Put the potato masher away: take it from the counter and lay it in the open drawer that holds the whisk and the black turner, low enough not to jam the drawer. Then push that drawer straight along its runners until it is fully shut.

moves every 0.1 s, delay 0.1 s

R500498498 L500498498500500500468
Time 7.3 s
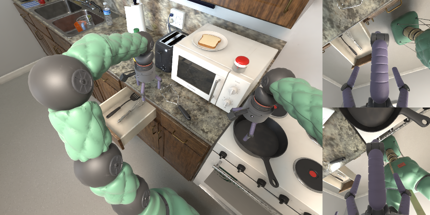C553 R583642334500600500574500433102e574562248 L486642382500600500574500432102e457554304

L508504500500499500500
L520513502500498500500
L533524505500496500500
L543531506500495500500
L548535507501494500500
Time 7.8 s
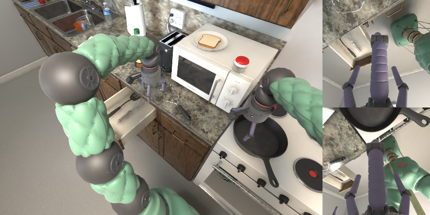C553 R583642334500600500574500433102e575562248 L495649384500600499576500435083e460556311

L550537507501494500500
R500499498 L550537508501494499500
L550537507501494499500
L550536508501494499500
L549536507500494500500
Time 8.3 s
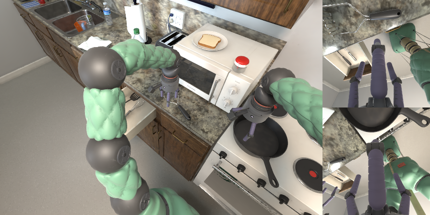C553 R583643333500600499574499433102e574562248 L516666388500600500582500442070e472563324

L543531506500495500500
L536526505501496499500
L524516503
L512507500501499499500
L504501499
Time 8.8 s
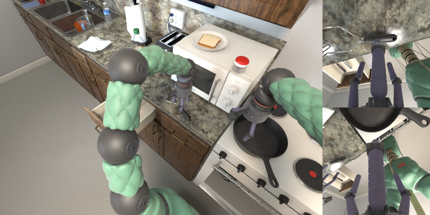C553 R583643333500600499574500432102e574562248 L529676390500600500585500447070e481569333

hold
hold
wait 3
L500496498
hold
hold
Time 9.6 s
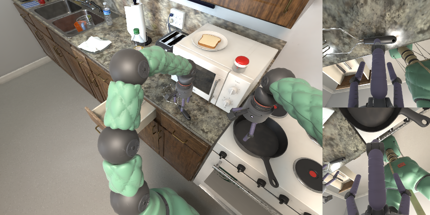C553 R583643333500600499574500432102e574562248 L530676390500600500585500447070e481569333

L500498498
L500498498
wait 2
L503510499500499500496
L505522501
L506532501
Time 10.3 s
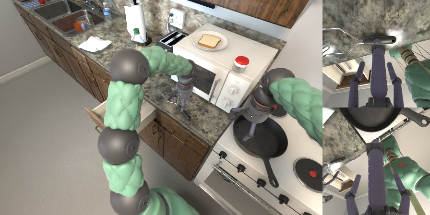C553 R583642333500600500574500433102e574562248 L530678390500600500585500447070e481569333

L506534502
L505532500
L503528500
L502524499
L501520499
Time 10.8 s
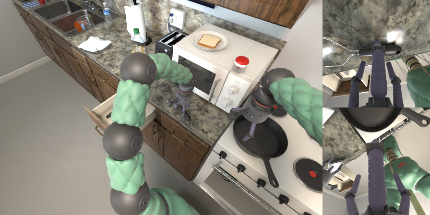C553 R583643333500600500574500433102e574562248 L532693391500600500585500447066e486577340

L500513499
hold
hold
L500499498500500501460
L500498498500500501460
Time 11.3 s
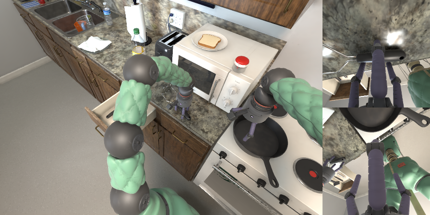C553 R583643333500600499574500433102e574562248 L532697391500600500585500448066e487579341

L500498498500500500460
L500498499
L500498499500500500460
L500498499500500500460
L500498498500500500490
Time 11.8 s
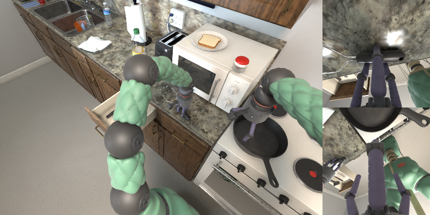C553 R583643333500600499574500433102e574562248 L532697391500600500585500448036e487579341

L500498498500500500490
L500496498500500500490
L500486499
L499474499
L493462499
L488456498
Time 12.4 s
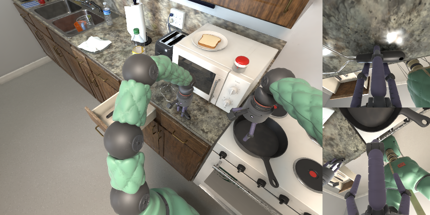C553 R583643333500600499574500433102e574562248 L532692391500600499585500447036e485576338

L484458497
L484465497
L488478498
hold
L498495499
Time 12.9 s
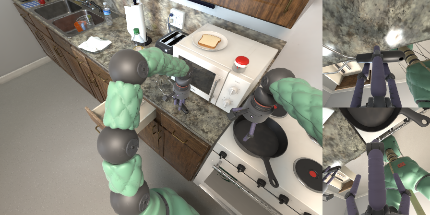C553 R583642333500600499574500433102e574562248 L526678391500600499585500447036e480570333

hold
hold
hold
L485499497501506500500
L470500497501513500500
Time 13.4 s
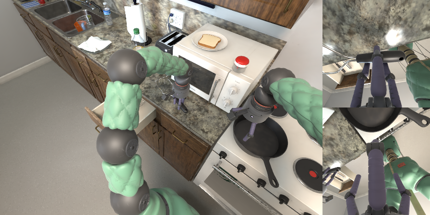C553 R583643333500600499574500433102e574562248 L525678390500600499584500446036e479569333

L455500496501519500500
L449500495501521500500
L447500495501523501500
L446501495501523501500
L446501495500524501500
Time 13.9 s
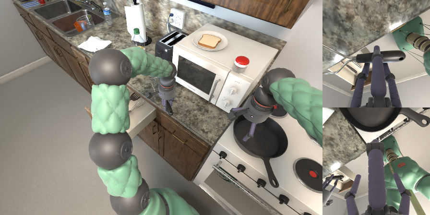C553 R583642333500600499574500432102e574562248 L505679389500600500564500423036e469566328

L446501495500524501500
L445500495500524501500
L445500495501524500500
L445500495501524500500
L446501495501524500500
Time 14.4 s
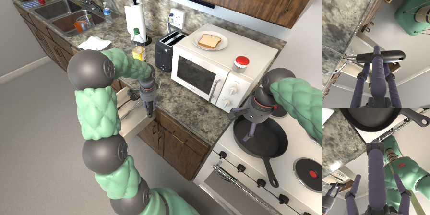C553 R583643333500600499574500433102e575562248 L481680388501600500533500406036e460564323

L446501495501524501500
L446501496501524501500
L445500496500524501500
L445501495500524501500
L448503495500523500500
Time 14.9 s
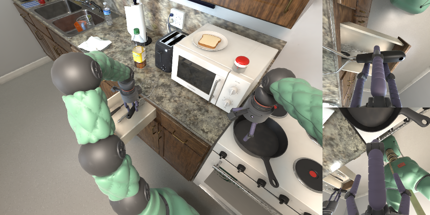C553 R583643333500600499574500433102e575562248 L458682387501600500498500400036e453563320

L453508496501523500500
L460517496501519500500
L468528497501514501500
L479542497500508501500
L488553498
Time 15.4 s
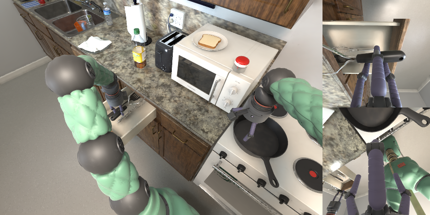C553 R583643333500600500574500433102e575562248 L442691386501600500474500404036e448568324

L495560498
L499562498
L500563498
L501562499
L501558499
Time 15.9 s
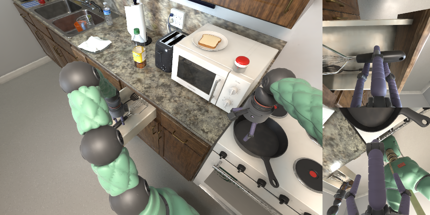C553 R583643333500600500574500433102e575562248 L441718386500600500472500404036e444584338

L502550500
L503539501
L504529502
L505521503
L505517504501500499524
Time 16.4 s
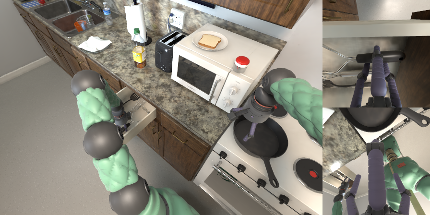C553 R583643333500600500574500433102e575562248 L442736387500600500472500404036e443597345

L504510503
L502504501
hold
hold
hold
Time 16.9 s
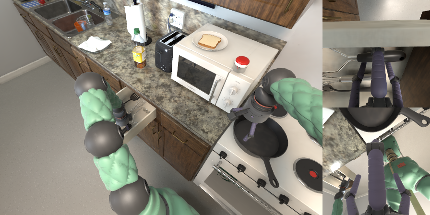C553 R583643333500600499574500433102e575562248 L443739388501600500472501404060e443600347

L500497499
L500486499
L500472499
L499458497
R500498498 L497450495
L495446493
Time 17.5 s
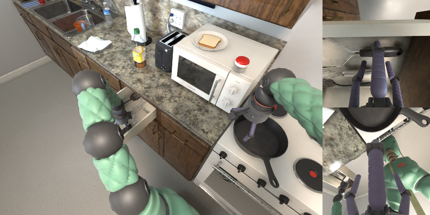C553 R583643333500600499574500433102e575562248 L442730388501600501472501404060e444591342

L493446491
L493450491
L494458492
L496472494
hold
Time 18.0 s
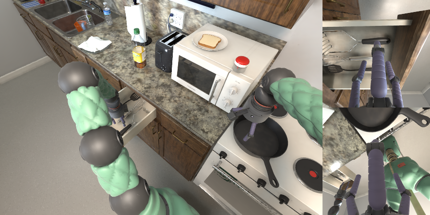C553 R583642334500600499574500432102e575562248 L440710385501600501472501404060e445577332

hold
hold
L489494497501493496460
L478490494502487492460
L469488492502482489460
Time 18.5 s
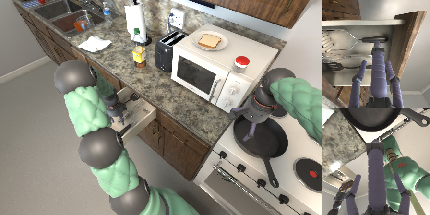C553 R583643333500600499574500433102e575562248 L438707384503600501476502403060e443576330

L467488491503480488500
L467489491503480488460
L468491490503479487460
L468493489503479487473
L467495487503479487500
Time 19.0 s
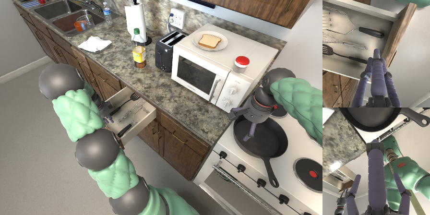C553 R583642333500600499574500432102e575562248 L424703381520598508506507400015e436576325

L467496486503480488500
L468498485502480488500
L468500485502480488500
L468501485503480487500
L471504486503479487500
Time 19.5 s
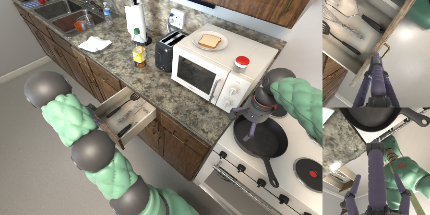C553 R583642334500600499574500433102e575562248 L412703376532593518534506406002e429579323

L475508487503479488500
L481514490503479488500
L487520493503480488500
L493526496503480487500
L497529499503480488500
